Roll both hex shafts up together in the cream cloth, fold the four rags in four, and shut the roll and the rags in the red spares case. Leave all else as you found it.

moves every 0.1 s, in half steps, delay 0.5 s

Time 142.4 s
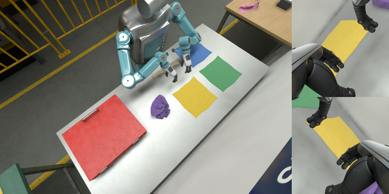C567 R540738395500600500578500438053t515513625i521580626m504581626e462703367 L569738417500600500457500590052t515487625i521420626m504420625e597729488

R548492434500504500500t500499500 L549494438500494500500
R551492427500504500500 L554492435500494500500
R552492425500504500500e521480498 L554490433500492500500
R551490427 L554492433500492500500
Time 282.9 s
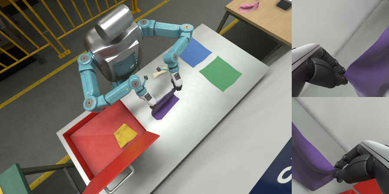C567 R501710327506600492571490431000t516548623i523555627m504543624e416684319 L542711358505600493451509587000t512458625i521452625m506450627e561675447

R479538526507500505500 L480540529507500505500e502514509
R484530521505500505500 L484530521507500505500
R489522514505500505500 L489520514
R496510507 L495510507
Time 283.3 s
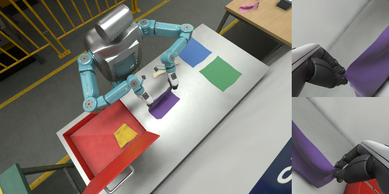C567 R496719333502600497572497430000t516548623i523555627m504543624e414688319 L537719364502600498450503587000t512458625i521452625m506449627e561677450

hold
hold
hold
hold
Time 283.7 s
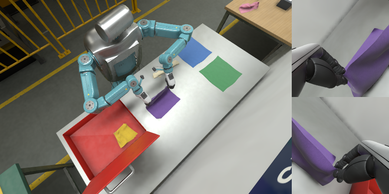C567 R492726338498600502572503430000t516548623i523555627m504543624e413692319 L533726370498600502450497587000t512458625i521452625m506449627e562680452

hold
L498500498
hold
hold
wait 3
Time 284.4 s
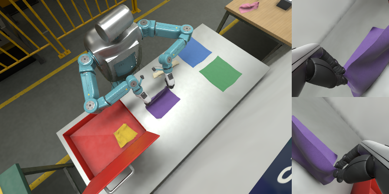C567 R492727339497600503572504430000t516548623i523555627m504543624e413693319 L532727370498600503450496587000t512458625i521452625m506449627e562681452

hold
R507502493504500501500 L509502496504500503500
R517506487507498504500 L516506489507498505500
R525510478511498508500 L524512482511496508500
R531514476512496511500 L529514479514496511500
R534516474512496511500 L531516480514496511500
R532518474512496511500 L530520481514494511500
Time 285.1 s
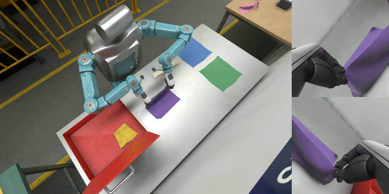C567 R492727339497600503572504430000t516548623i523555627m504543624e413693319 L532727370498600503450496587000t512458625i521452625m506449627e562681452

R529520475512498511500 L526522481512494511500
R529522477511498508500 L526524481511494508500
R529522477511498508500 L526524481511494508500
R529524475511498508500 L526524483513494509500
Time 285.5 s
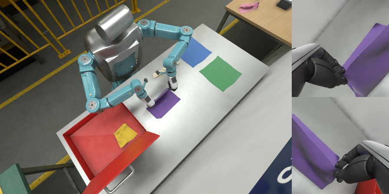C567 R497729335491599511573514433000t516548623i523555627m504544624e416693320 L537729367491599511449485585000t512458625i521452625m506449627e561681449

R529524477510498510500 L524526482511494508500
R525526476508498510500 L522528482511494508500
R525528476508498510500 L522528482511496508500
R525530476508498510500 L520528482511496508500
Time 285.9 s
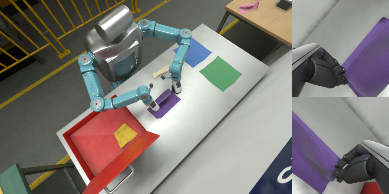C567 R503734330483597519573525436000t516548623i523555627m504544624e422694322 L543734363483597520447474581000t512458625i521452625m506449627e560683444

R525530478509500508500 L520530482511496508500
R523530478509500508500 L520530483511496508500
R521532478510500510500 L518530483509498508500
R520532480510500510500 L518530483509498508500
